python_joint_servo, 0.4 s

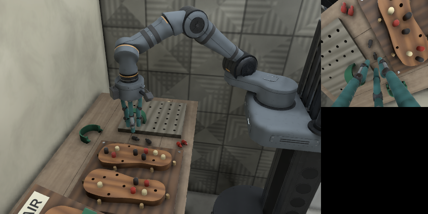R joints 27 -57 43 73 -22 75 -4, 585 148 53, -1 -1 -100, -22 98 -1, 30. Torso joints 693. Camera 340 926 648, 15 -83 -54, -98 -17 0
arm.servo_j([0.473, -0.998, 0.756, 1.280, -0.379, 1.317, -0.064])
arm.gripper.move(0.030)
torso.move(0.693)

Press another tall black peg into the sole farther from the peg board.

arm.servo_j([0.470, -0.991, 0.786, 1.267, -0.362, 1.283, -0.128])
